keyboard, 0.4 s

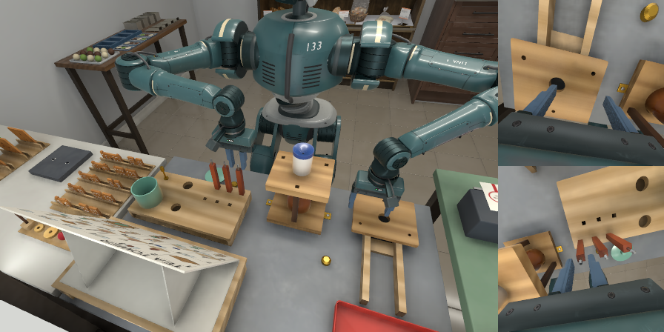R -72 516 549, 0 100 0, -94 0 34, 27. L 304 625 449, 0 100 0, -94 0 34, 87. Base. Camera 1418, -5 69 72, 100 7 0

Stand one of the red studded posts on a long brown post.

R> f36
